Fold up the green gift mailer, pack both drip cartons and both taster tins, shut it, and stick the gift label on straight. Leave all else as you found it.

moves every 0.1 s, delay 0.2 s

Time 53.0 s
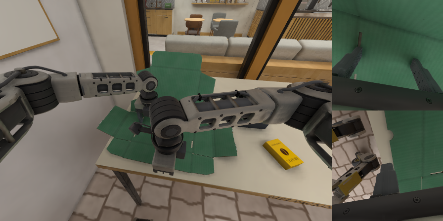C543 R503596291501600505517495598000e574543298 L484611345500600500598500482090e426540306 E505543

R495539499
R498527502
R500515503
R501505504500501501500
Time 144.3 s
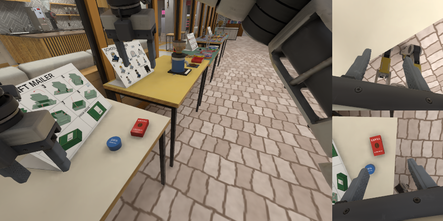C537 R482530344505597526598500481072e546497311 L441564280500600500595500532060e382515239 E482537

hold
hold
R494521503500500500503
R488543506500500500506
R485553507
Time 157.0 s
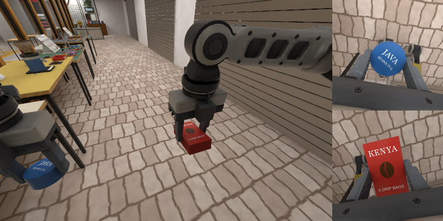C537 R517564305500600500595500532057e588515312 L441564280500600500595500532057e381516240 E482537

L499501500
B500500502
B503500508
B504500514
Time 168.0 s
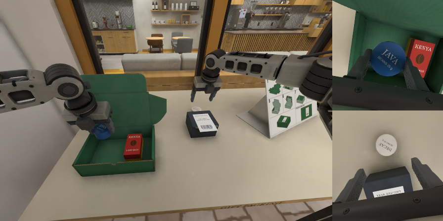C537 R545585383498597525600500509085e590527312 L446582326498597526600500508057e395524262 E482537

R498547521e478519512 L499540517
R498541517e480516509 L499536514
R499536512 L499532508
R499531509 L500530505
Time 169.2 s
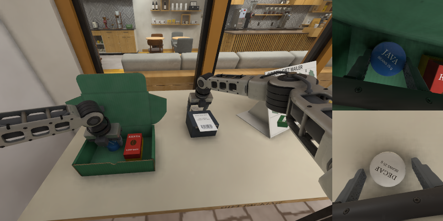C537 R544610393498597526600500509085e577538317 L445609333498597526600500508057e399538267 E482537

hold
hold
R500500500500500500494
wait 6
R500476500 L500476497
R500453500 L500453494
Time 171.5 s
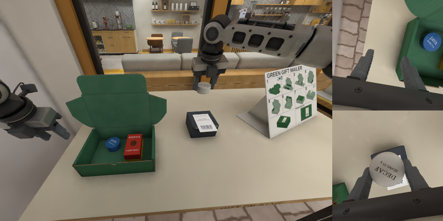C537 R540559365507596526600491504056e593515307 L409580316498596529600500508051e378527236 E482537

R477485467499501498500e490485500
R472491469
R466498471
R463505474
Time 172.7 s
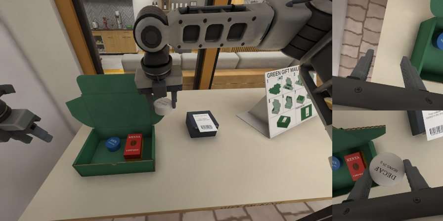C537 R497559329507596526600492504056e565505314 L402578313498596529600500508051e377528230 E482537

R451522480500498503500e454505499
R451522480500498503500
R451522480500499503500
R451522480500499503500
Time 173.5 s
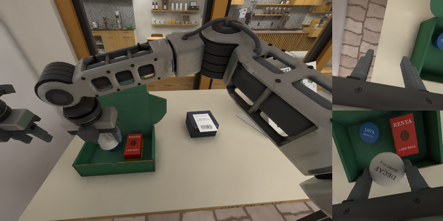C537 R454579311499597525600499508056e524514312 L402578313498596529600500508051e377528230 E482537

hold
R501499501500500501500
hold
hold
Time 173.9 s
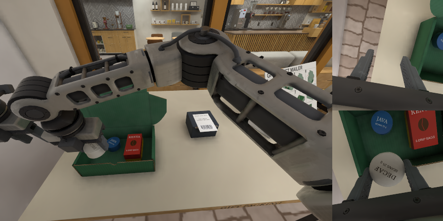C537 R447582308498597526600500508056e517516309 L402578313498596529600500508051e376528230 E482537

R500516508
R499532516
R498539517
R498536514
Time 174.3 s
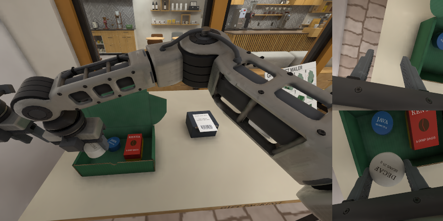C537 R447584310498597526600500508056e518517310 L402578313498596529600500508051e377528230 E482537

R499533510
R500530507e497515500
R500528503e496514499
R500525501500500500516e495512498
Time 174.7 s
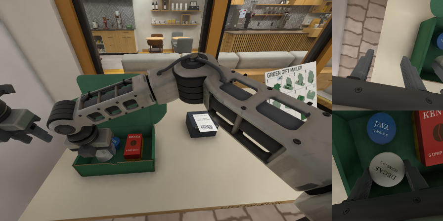C537 R446600316498597525600500508056e516527311 L402578313498596529600500508051e377528230 E482537

R500515499e498508499
R500505500
hold
hold
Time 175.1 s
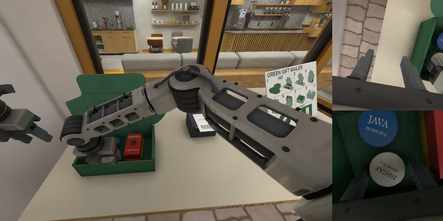C537 R446610316498597525600500508072e515532310 L402578313498596529600500508051e377528230 E482537

hold
R500476497
R501453495
R504444494500500501500e510466502
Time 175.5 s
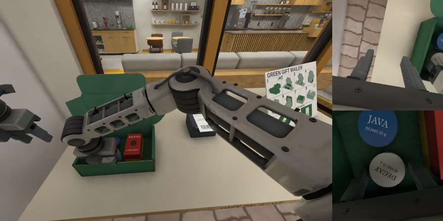C537 R447609316498597525600500508072e515532310 L402578313498596529600500508051e377528230 E482537

R509448494498502501500 L502501502501500500494
R518454495496505503500 L514508513504500502500
R528459497494507505500 L527515524507500504495e507501523
R537464499492509507500 L535517528509500503500e509503527
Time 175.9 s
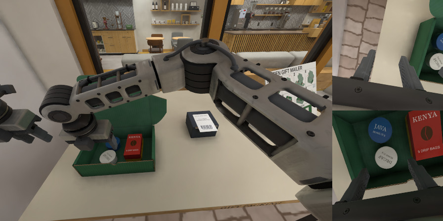C537 R449587314497597524600502506072e520520311 L402579314497595530600500509045e377528230 E482537

R542467499491510508500 L537515526511500502495e510505526
R545468499490511508500 L540514523511500499500e510507524
R546469499490511508500 L540512520511500498500e511508523
R545469499490511508500 L526507512507500498500
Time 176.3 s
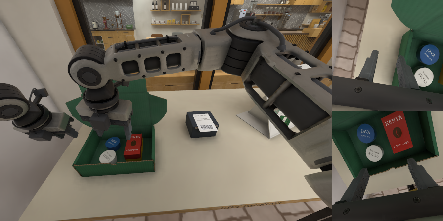C537 R465571313488598514599513492072e539513317 L417586325494590543600503509035e380529241 E482537

R545469499490511508500e559496493
R545467499490511508500
R545468499490512508500
R544468500490512508500
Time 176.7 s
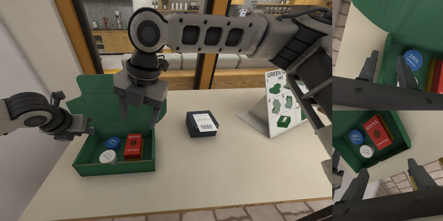C537 R484557313477597503594523474072e566511316 L426588329496587550600500509035e383531247 E482537

R543469501489511508500
R539471502489511508500
R534474504490511509500
R525478507490512509500
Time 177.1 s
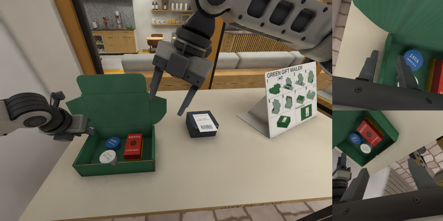C537 R503543313465593493585529455072e589513309 L426588329496587550600500509035e383531247 E482537

R518482510490512509500
R510487514490512509500
R503491516490513509500
R494495519490513509500
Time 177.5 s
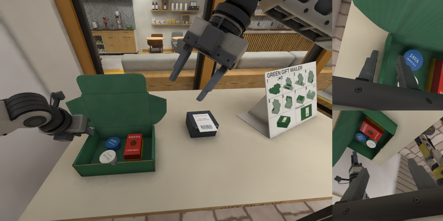C537 R513534316450586488571532437072e601517302 L426588329496587550600500509035e383531247 E482537

R487499521491513510500
R481504524491513510500e498504503
R478506526491514510503
R476505526491514510500
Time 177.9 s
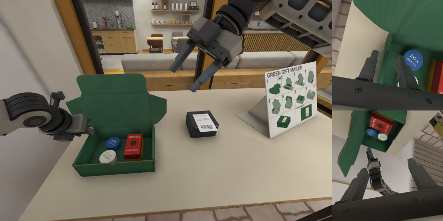C537 R510533325436576487552530420072e603520301 L426588329496587550600500509035e383531247 E482537

R475506526491514511500
R475507527491514511500
R476507528491514510500
R475506527491513510500
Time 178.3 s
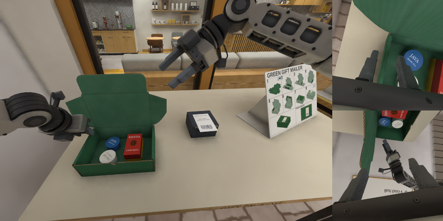C537 R499535336423564491530524408075e600522304 L426588329496587550600500509035e383531247 E482537

R477505525491513510500
R486503516495508507500
hold
hold
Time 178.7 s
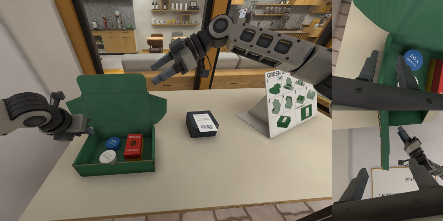C537 R489538347414552499510514401075e595526308 L426588329496587550600500509035e383531247 E482537

hold
R500500500
hold
R495503500 L500510500500500500497
R486508499e492498505 L500527500
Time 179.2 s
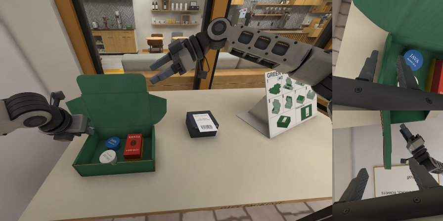C537 R489538348414551500509514401075e595527309 L426588329496587550600500509035e383531247 E482537

R479513499499501500500e488496507 L499539500500501500500
R476513498e486498508 L499539500
R477514498e485503509 L500534500
R478514499 L500528500
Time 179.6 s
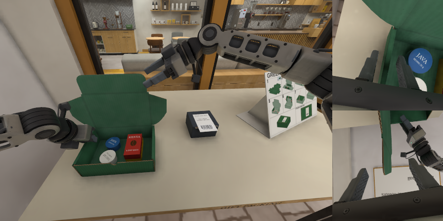C537 R483542347414551500508514401075e592526310 L426600329496587550600500508035e383535248 E482537

R483510500 L500518500500500500482
R492505500 L500508499
R498501500
hold
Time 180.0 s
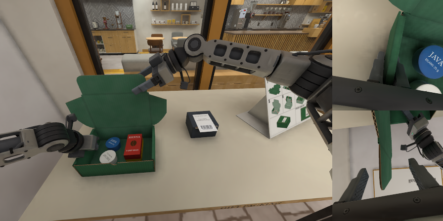C537 R474547347414551500508514401075e586527314 L426610330496587550600500508014e384541249 E482537

R500500500500500500460
R500500500500500500460
R500500500500500500460 L500502500501500500500
R500500500500500500465
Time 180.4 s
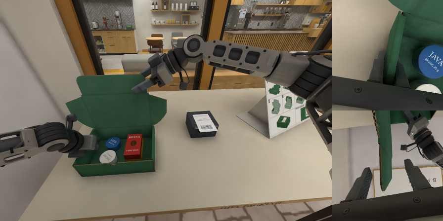C537 R474547347414551500508514401045e585527314 L426610330496587549600500508014e384541249 E482537

hold
hold
R500500500505500500500
R500502498512500500500
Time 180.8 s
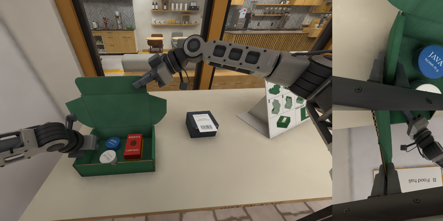C537 R474547347414551500508513401002e585527314 L426610330496587550600500508014e384541249 E482537

R501503496517500501500
R501504495519500501500
R501504496520501501500
R501505496519501501500
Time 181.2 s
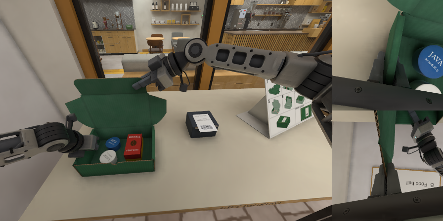C537 R474547345413549508508530405002e588527313 L426610330496587550600500508014e384541249 E482537

R501505496519500501500e508491494
R501505496519500501500e508491494
R501505495519500501500e505498496
R501505495518500501500e507507497
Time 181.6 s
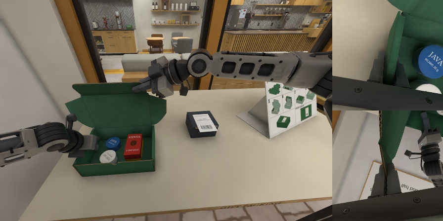C537 R475548343412542522507556417002e592524310 L426610330496587550600500508014e384541249 E482537

R501505496518500501500e505519499
R500505497519500501500e505529500
R500505497519500502500e504533499 Le500502499
R500505497519500502500e502533498
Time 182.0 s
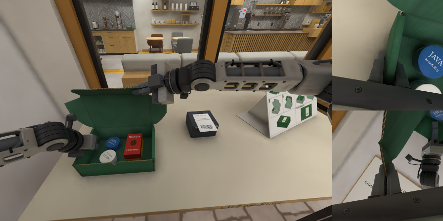C537 R475549340411534532505576435002e594527309 L426610330496587550600500508014e384541249 E482537

R500505497519500502500e502534496 Le500500501
R500505497519500501500e501535495
R500505497518500501500e501532494
R500505498519500502500e500533492
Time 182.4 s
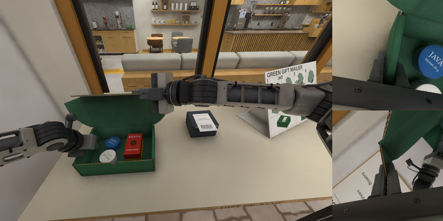C537 R475551338411522540503591458002e595541308 L426610330496587550600500508014e384541249 E482537

R500505499519500502500e499534490
R500505499518500501500e498533489
R500505499518500501500e499533487
R499505499519500502500e497533486
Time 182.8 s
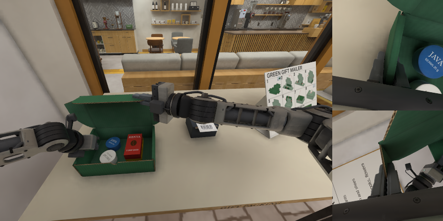C537 R475554337411508544501599484002e596555305 L426610330496587550600500508014e384541249 E482537

R499505500519500502500e496533484
R500504500519500501500e495531483
R500504501519500501500
R500504502519500502500
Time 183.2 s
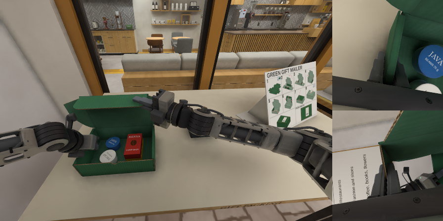C537 R475556336410494544499599511002e595569299 L426610330496587550600500508014e384541249 E482537

R500504502519501502500
R500504502519501502500
R500503501515501502500
hold
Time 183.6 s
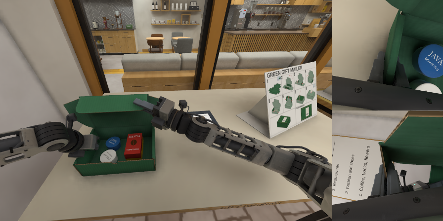C537 R475558337410481540497593538002e592580291 L426610330496587550600500508014e384541249 E482537

hold
hold
hold
R499497500494501500500
R499495500487500499500
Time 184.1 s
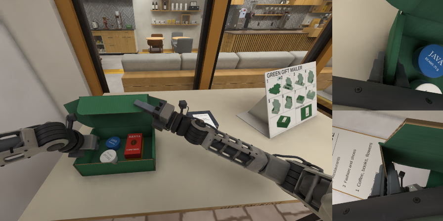C537 R475559337411476538496589546002e589586287 L426610330496587550600500508014e384541249 E482537

R499495499484500499500
R500495499484500500500
R500495499485500500500
R500495499485500499500
